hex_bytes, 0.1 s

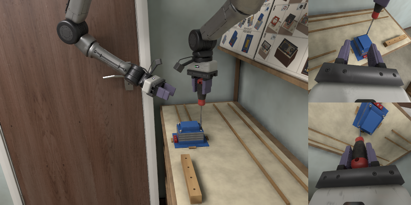R 158 257 815, 0 100 0, -65 0 76, 33. L 46 304 931, 82 36 -44, -47 0 -88, 45. Base. Camera 489, -2 34 94, 100 5 0

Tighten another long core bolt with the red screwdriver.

7FF80080F80480193EFFF80080080080080080084D800800800
